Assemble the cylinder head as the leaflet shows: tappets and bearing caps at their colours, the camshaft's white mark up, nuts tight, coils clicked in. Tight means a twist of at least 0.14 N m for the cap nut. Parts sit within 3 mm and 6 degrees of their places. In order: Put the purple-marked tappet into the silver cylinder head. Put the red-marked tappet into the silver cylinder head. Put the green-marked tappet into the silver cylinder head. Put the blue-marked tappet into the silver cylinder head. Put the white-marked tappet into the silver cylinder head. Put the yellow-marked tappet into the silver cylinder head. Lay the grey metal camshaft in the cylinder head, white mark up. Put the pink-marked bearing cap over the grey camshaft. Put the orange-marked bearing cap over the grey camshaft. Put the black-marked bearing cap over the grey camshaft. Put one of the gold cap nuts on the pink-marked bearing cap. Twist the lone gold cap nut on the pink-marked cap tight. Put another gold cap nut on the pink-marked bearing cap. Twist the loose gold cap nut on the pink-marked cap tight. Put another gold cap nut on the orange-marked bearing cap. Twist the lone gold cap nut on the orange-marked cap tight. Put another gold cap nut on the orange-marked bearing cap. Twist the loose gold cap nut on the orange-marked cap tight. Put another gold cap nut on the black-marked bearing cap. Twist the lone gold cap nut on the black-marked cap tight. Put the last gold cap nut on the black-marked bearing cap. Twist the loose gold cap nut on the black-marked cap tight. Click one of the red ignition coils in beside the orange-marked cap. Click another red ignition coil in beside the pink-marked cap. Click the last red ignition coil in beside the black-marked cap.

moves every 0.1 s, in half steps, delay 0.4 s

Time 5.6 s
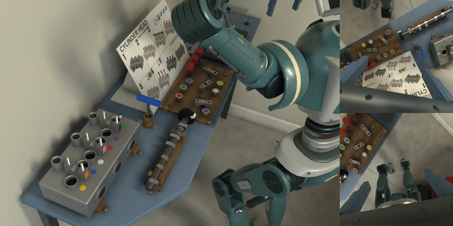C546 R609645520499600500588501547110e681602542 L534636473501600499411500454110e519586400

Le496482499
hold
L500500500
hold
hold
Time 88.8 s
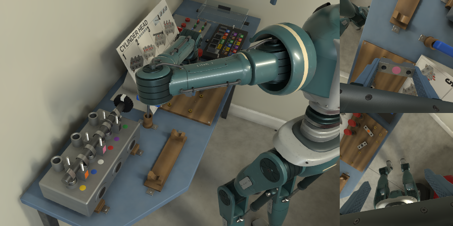C546 R609635520499600499588501547110e681592543 L524700466501600499402501519065e500631397

L420478432500508500500
L418484430499508502500
L416490429499508502500
L418494430499508502500
L418498430500508500500
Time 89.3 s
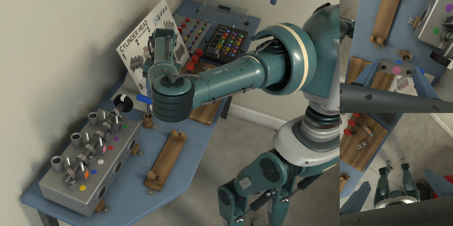C546 R609635520499600499588501547110e681592543 L504691449501600499403501525065e510622376

L418502432500508500500
L418506432499506502500e507504492
L418508430499506502500
L425508434499506502500
L433508443497506501500
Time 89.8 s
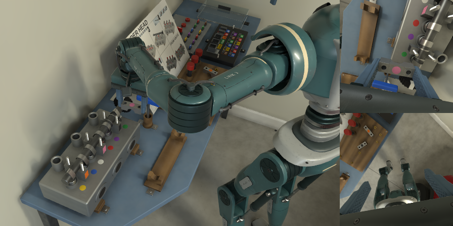C546 R609635520499600499588501547110e681592543 L482688430501600499405501532065e518618367

L450506460497506501500
L467504474500504500500
L484500486
hold
hold
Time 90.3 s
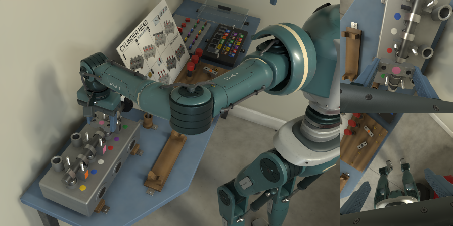C546 R609635520499600500588501547110e681592543 L461690413501600499407501537065e518619367

hold
hold
L500512500
L502522501
L502526501
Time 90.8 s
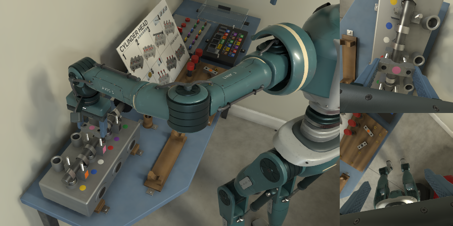C546 R609635520499600499588501547110e681592543 L457690409501600499408501539065e517619368

L500524500
L500526500
L500528500
L500528500
L500526500
